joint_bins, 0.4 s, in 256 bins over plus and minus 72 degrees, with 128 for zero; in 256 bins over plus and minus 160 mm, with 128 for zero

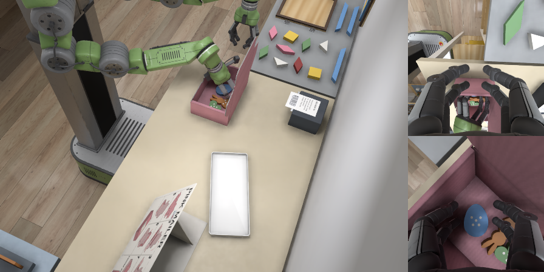R joints -30 -11 73 38 34 -91 101, 534 92 27, 28 29 -92, 71 -70 0, 64, tips 19 -40 147, 18 40 146, -18 40 147, -18 -40 146. L joints 15 -4 77 40 78 -154 -123, 523 261 111, 0 -21 -98, 100 2 0, 24, tips 18 20 146, 18 -20 147, -18 -20 147, -18 19 147. Torso joints 671. Base. Camera 801 -836 1179, -19 50 -85, 92 39 2

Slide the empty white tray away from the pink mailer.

128 125 141 129 134 115 135 66 128 142 128 128 115 128 128 116 128 128 141 128 128 128 128 128 128 128 128 49 128 128 128 128 128 128 128 128 128 128 128 128 128 128 128 128
